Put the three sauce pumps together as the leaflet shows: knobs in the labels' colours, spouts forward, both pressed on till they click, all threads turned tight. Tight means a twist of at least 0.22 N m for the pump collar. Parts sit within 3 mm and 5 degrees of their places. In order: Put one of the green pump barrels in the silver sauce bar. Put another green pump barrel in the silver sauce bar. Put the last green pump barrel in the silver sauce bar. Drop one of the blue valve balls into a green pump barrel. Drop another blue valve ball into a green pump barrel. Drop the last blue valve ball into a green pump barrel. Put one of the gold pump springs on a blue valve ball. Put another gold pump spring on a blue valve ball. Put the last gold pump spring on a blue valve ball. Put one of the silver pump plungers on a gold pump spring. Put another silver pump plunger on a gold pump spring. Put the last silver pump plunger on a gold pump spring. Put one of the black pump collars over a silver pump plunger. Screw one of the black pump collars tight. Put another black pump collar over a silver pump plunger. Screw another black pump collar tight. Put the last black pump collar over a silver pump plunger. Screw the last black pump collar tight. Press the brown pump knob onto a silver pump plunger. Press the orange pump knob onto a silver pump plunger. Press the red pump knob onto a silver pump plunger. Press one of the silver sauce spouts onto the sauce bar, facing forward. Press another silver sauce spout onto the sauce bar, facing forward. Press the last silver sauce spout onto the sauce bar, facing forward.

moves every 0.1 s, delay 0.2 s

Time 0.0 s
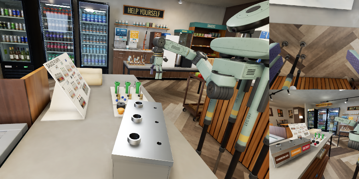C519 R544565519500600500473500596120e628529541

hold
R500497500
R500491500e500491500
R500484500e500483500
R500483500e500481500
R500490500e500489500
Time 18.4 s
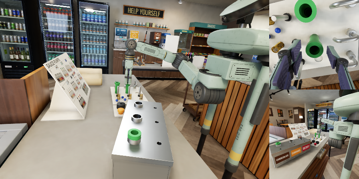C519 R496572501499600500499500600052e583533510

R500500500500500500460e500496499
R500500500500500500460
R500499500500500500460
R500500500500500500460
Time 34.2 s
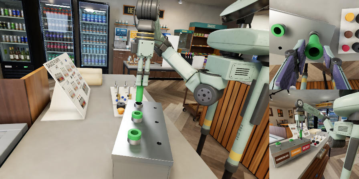C519 R512537391499600500484500599035e539508471

hold
R500501500
R500504501
R500506501
R500507501
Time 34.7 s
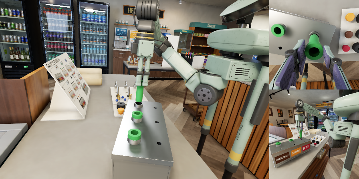C519 R511537391499600500484500599035e539508472

R501508500
R500508500
R500505500
hold
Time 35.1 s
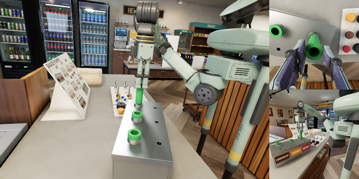C519 R512541392499600500484500599035e539510473

hold
hold
R500510500
R500520500
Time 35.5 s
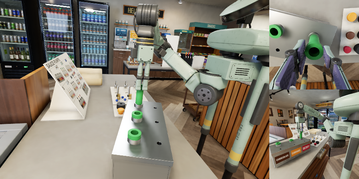C519 R512541392499600500484500599035e539510473

R499528500e497510506
R499530500e498510506
R500528500
R500520500500499500512
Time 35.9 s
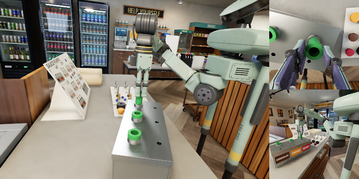C519 R511552391499600500484500599035e537514475

R500511500
hold
hold
hold
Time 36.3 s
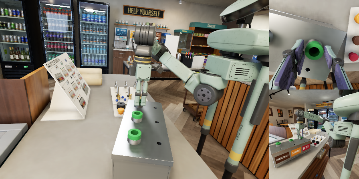C519 R512558391499600500483500599047e537516476

hold
R500489502
R499479505
R496479516500497500500
R493488527500493500480e510506516
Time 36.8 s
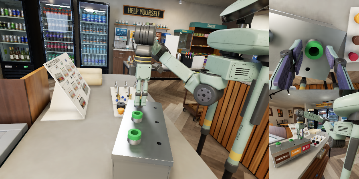C519 R511555392499600500484500599047e537515476

R490496537500487500500e511515523
R489501541500483500500e510522524
R489508543500481500500e516519526
R489514543501481500500e523511526
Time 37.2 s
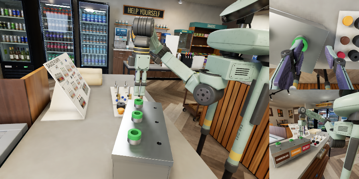C519 R509550404499600499471500596038e542521485

R489517542501481500500e528504524
R489518542501481500500e530501522
R489519543501481500500e528505521
R489520543501481500500e526506519
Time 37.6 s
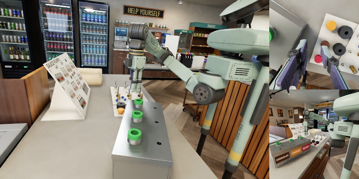C519 R504556422500600500445500584027e553524495

R489521543500481500500e525508517
R489519541500481500500e521512515
R489519542501481501500e522508513
R489520543501481501500e520509512
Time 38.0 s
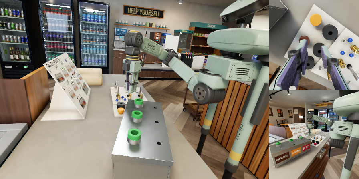C519 R500564440500600500425500566027e563528502

R489520544501481500500e520505510
R489520541500483500500e517503507
R491518534500488500500e513505506
R494515523500494501500
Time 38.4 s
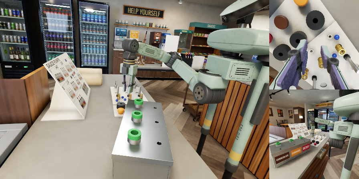C519 R496573459500600500410500543027e571531506

R497509511501498501500
R499503503
hold
hold
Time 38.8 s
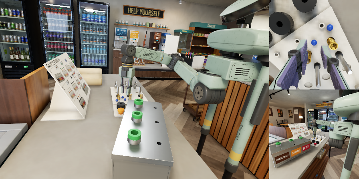C519 R494578467500600500406500535027e573533507

R500509500
R500518500
R500525500
R500524500e501511503
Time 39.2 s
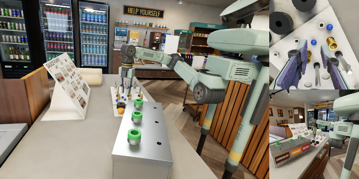C519 R494580467499600501407499535027e573535508

R500519500e501507502
R500511500e501503501
hold
R500501500
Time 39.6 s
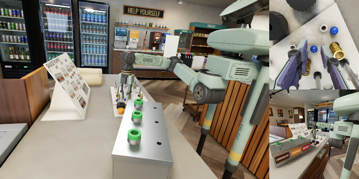C519 R494589467500600500407499536027e574539509

R500500500500500500482
hold
hold
hold
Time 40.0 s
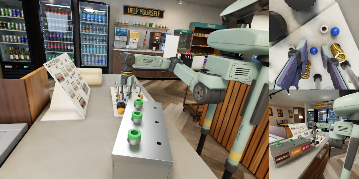C519 R494590467500600500407499536026e574539509

hold
hold
hold
R500500500500500500495
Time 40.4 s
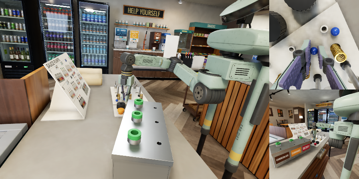C519 R494590467500600500407499536013e574539509

R500499500
R500493500
R500487500
R500485500
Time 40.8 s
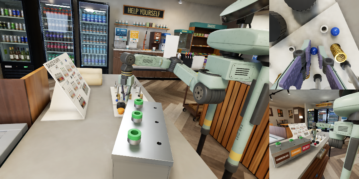C519 R494590467500600500407500536013e574538509

R500486500
R500491500
R500497500
hold
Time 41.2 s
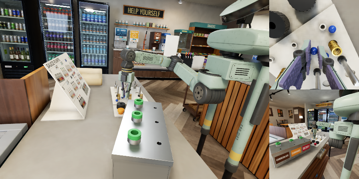C519 R494583467499600500407499536013e573536508

hold
R501489494
R502479487e496486495
R503475473e491482492
R505477460e485482489
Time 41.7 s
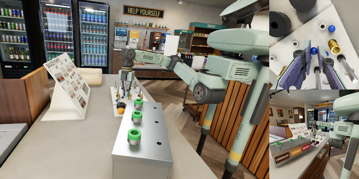C519 R494580465499600500407499536013e572533507

R506478452e481482487
R507478450e479481484
R507479450e478481482
R506479450e478481480
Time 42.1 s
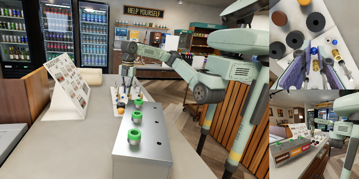C519 R496570448499600501407499536013e565525502

R506478449e477480478
R506479449e477480475
R506479449e472489475
R507480449e468496473
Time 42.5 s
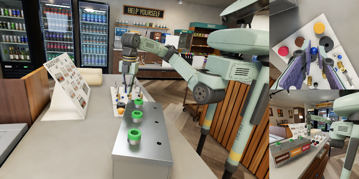C519 R498561427499600501407499536013e555516492

R507482448e468496470
R506485447e466499466
R506490447
R507495446
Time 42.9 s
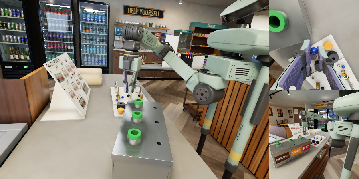C519 R500553405500600501407499536013e541515479

R507498445e470503460
R507500445
R506501446
R507500446
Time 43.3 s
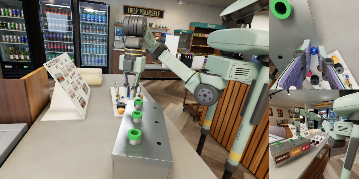C519 R503551382500600501407499536013e528514462

R508500445e481505451
R507500445e483507450
R506501446e489503450
R507499448e495498452
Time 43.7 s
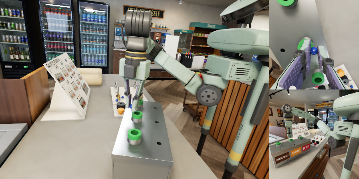C519 R505551359500600501407500536013e520515441

R506500459e499498463
R504500470e500499472
R501500485e500500487
Re500500497
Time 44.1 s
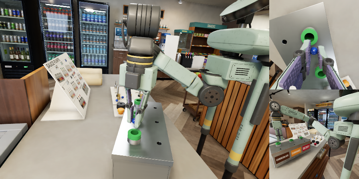C519 R507551339500600501407499536013e518514424

hold
hold
R500504500
R500507500
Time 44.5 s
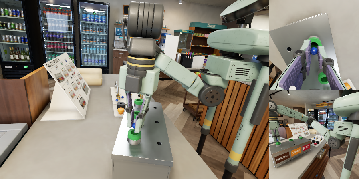C519 R507551337499600500407499536013e518514423

R500509501
R500507501
R500505500
hold
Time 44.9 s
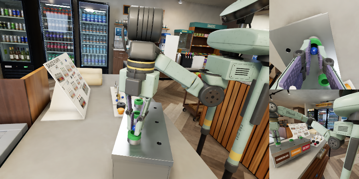C519 R508554337499600500407499536013e517516424

hold
hold
R500500500500500500512
hold
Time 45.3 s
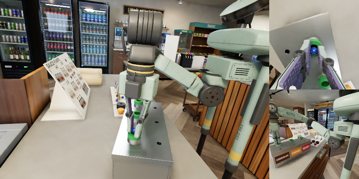C519 R507555337499600500407499536013e517516424

hold
hold
hold
hold
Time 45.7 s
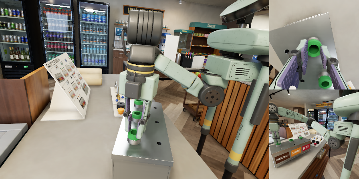C519 R507555337499600500407499536025e517516424

R498494511
R496489523500499500500e503495522
R494491538e504496536
R493497549500498500503e504501546
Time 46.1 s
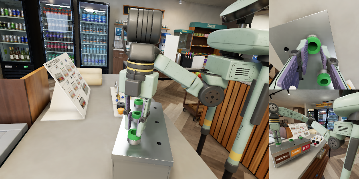C519 R507553341499600500406499535025e518515428

R492500555500498499503e505506551
R491500556500498499500e508507550
R491500555500498500500e510509548
R491500556501498500500e512511547
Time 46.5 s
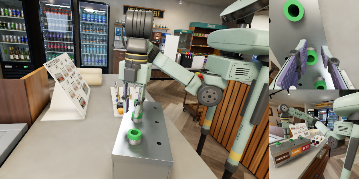C519 R504552363500600499406500533028e521517448

R491500558501498500500e515512546
R491500557501498499500e517512543
R491501556501498499500e520511542
R491501556501498500500e528500541
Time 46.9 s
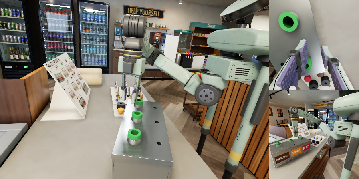C519 R501552387499600499405500530028e527522468

R492505556501497500500e530501539
R492508555e532501536
R491511555500498500500e533502533
R491512554500498500500e530507530
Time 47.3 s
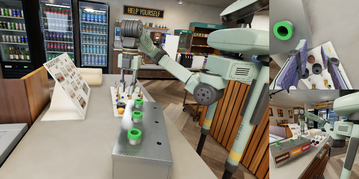C519 R498554410500600500404500527028e540523484

R492513554500498500500e531506527
R491513554501498500500e532503524
R491512555501498500500e529506521
R492512556501498500500e529504518
